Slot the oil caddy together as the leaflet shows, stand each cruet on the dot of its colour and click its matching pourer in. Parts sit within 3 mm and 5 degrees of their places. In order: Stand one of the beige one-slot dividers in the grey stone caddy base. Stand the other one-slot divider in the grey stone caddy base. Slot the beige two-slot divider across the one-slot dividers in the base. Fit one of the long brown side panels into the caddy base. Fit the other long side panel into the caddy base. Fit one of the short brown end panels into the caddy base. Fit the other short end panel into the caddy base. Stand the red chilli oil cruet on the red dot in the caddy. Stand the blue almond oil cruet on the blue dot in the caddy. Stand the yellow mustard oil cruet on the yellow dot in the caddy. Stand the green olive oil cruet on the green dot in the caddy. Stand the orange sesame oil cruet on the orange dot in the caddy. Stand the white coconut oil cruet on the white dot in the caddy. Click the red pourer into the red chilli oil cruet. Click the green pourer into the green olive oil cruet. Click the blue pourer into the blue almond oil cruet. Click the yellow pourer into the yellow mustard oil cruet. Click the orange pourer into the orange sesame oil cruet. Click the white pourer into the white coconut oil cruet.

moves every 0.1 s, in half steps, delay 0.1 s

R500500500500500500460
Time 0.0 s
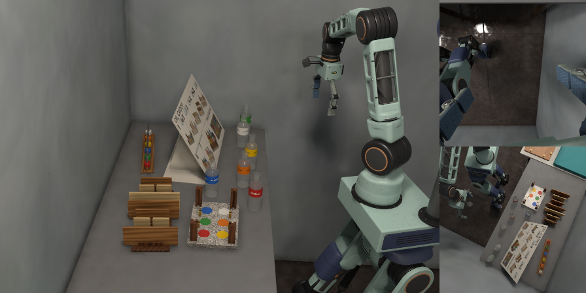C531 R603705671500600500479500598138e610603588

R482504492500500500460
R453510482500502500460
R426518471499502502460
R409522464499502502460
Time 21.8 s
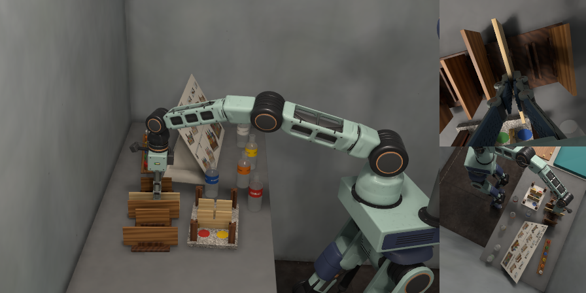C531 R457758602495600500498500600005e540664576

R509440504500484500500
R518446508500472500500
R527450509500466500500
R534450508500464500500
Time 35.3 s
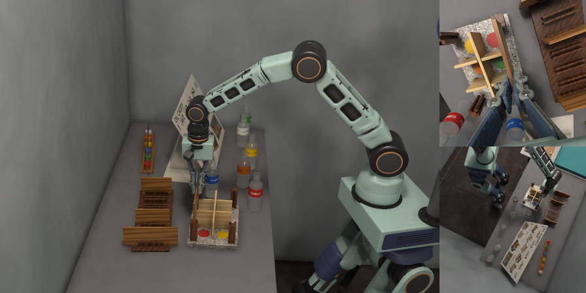C531 R490740587500600500400500507005e564624571

hold
R500524500
R500552500
R500564500
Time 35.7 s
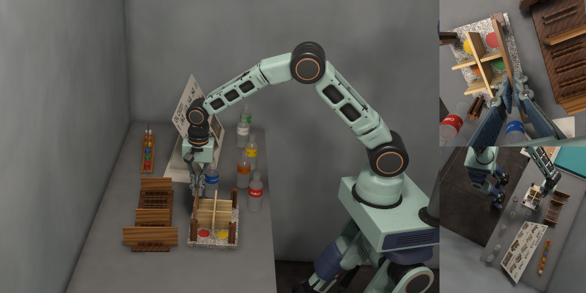C531 R490744587499600500400499507005e563624571

R500558500
R500544500
R498530499
R500514500
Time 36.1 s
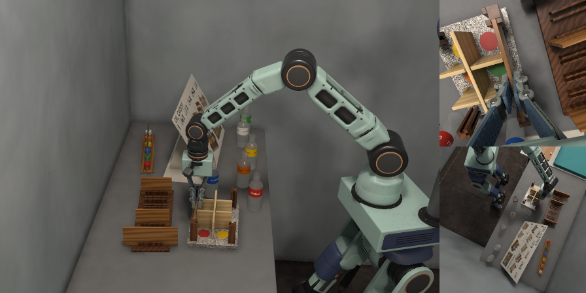C531 R490755587500600500400500507005e558630572

hold
hold
R500502500500500500524
hold
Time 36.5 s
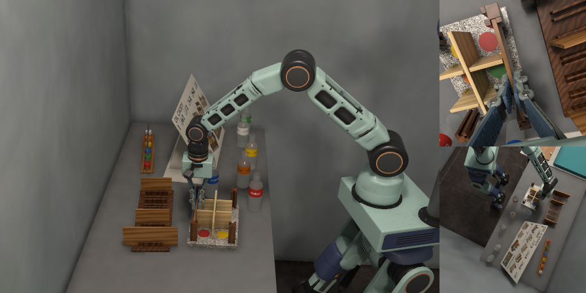C531 R490756587499600500400499507005e557631572

hold
hold
hold
hold
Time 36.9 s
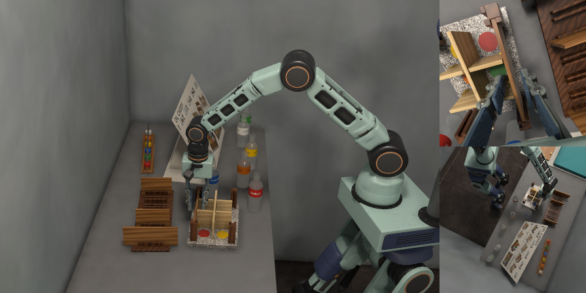C531 R490756587499600500400499507030e557631572

R500484500e505494489
R500458500e514482488
R497446497500508500500
R493456491500522500500
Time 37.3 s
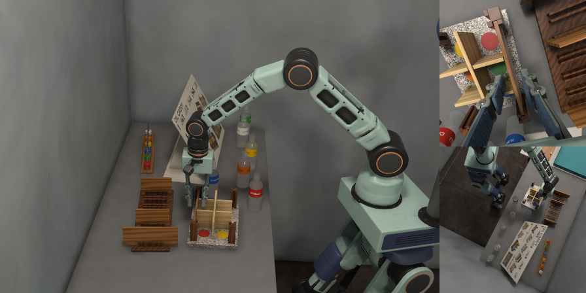C531 R490750587499600500400499508030e559629571

R487470484501530498500
R483478480501534498500
R479484478500536500500
R476488475500536500500
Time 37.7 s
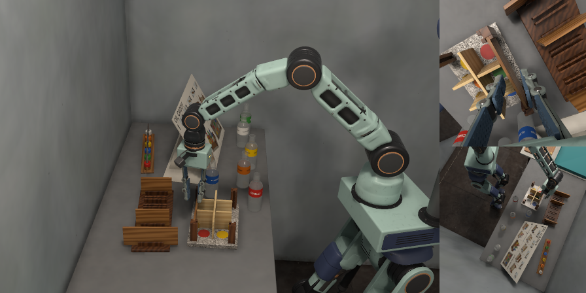C531 R487744583499600500405499531030e560627567

R472492473500534500500
R470494472500534500500
R470494472500536500500
R470494472500536500500
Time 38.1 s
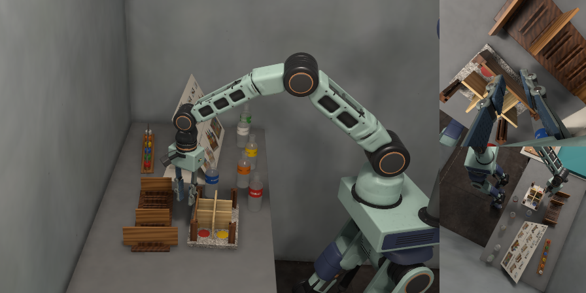C531 R481742577499600500417499555030e558630562

R469496471500534500500
R469498470500534500500
R469498471500536500500
R469498471500536500500
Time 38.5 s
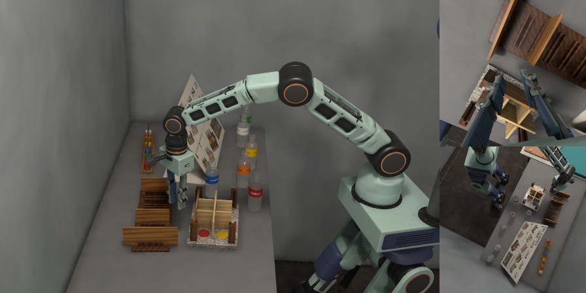C531 R474741571500600501435500576030e554634558

R469500471500534500500
R469500471499534502500
R470502474499536502500
R472502473500534500500
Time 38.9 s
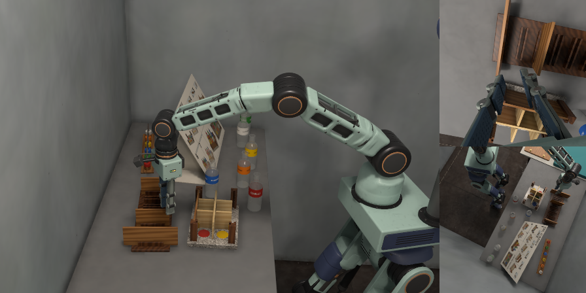C531 R467741565500600500458500591030e550641554

R472506473500534500500
R473510476500534500500
R477512482500534500500
R481516483499532502500
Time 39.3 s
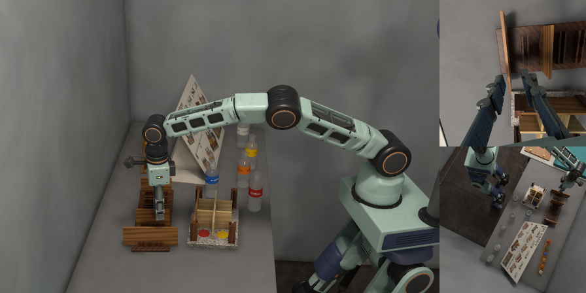C531 R461742559500600501483500599030e546648551

R488520488499524502500
R492522494500512500500
R496518498500504500500
R500510500
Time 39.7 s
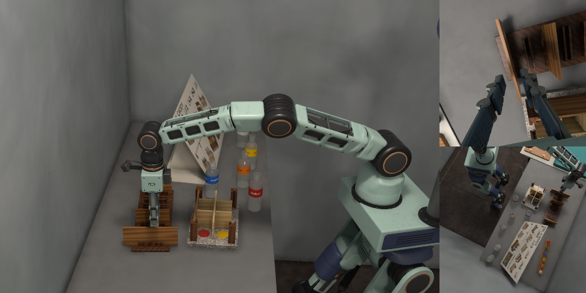C531 R459747557501600501498499600030e544654550

hold
hold
hold
R494524499
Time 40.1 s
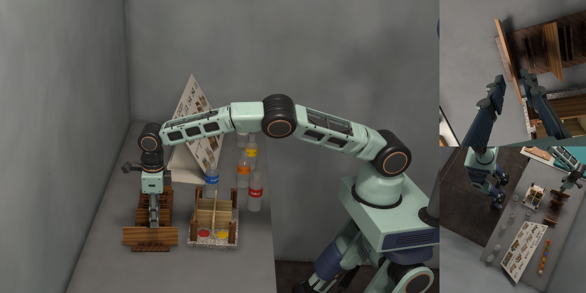C531 R459747557500600500498500600030e544654550

R487548499
R491554501
R497540501
R500520500501500503500
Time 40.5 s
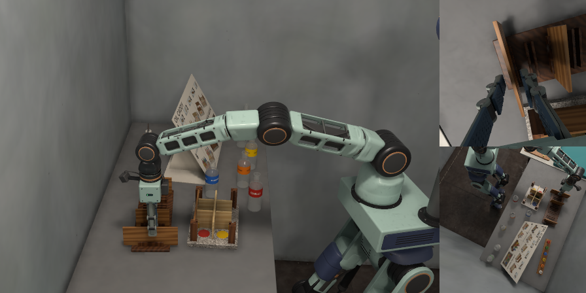C531 R457756557500600500498500600030e541660550

hold
hold
hold
R500500500500500500470
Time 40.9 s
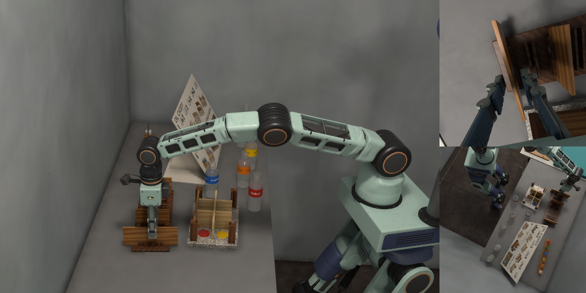C531 R457758557499600501498499600030e541661550

hold
hold
hold
hold
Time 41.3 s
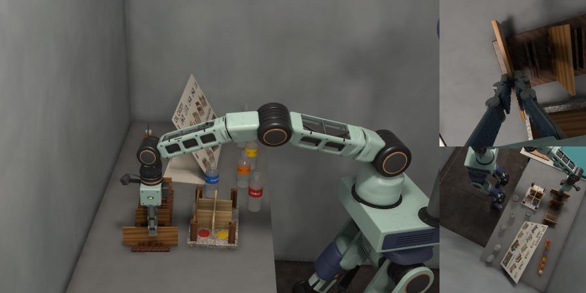C531 R457758557499600501498499600006e541661550

hold
hold
hold
R500474500
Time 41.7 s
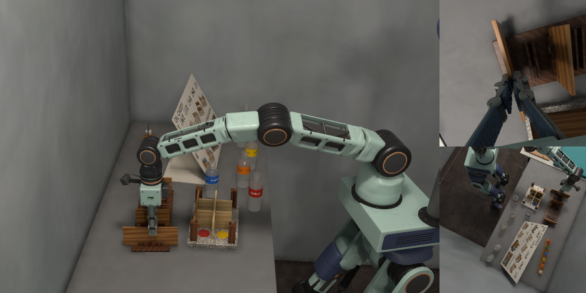C531 R457758557499600501498499600005e541661550

R501450503500498500500
R508440508500486500500
R517444516501472498500
R526446522500466500500e523446503
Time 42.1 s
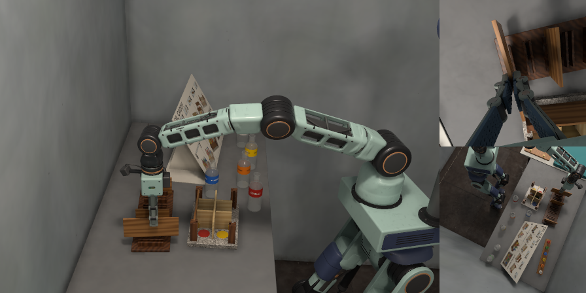C531 R458748558499600501490499600005e543656550

R532448527498464499500
R538454527500462500500
R545460528501462498500
R552466526501464498500
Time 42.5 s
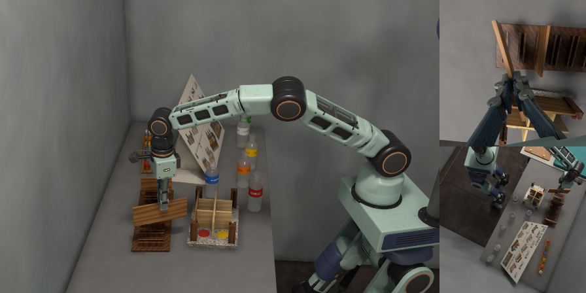C531 R466737564499600500463499593005e549643552

R558474527501464498500
R563480527501464498500
R565484526501464498500
R567488526501462498500
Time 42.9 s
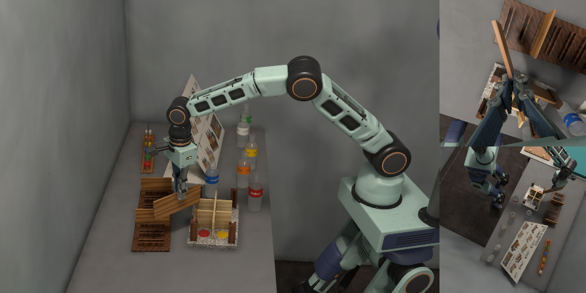C531 R479732570499600500439499579005e558629555

R569490527498464499500
R570492525498464499500
R570492525501464498500
R570494525501464498500
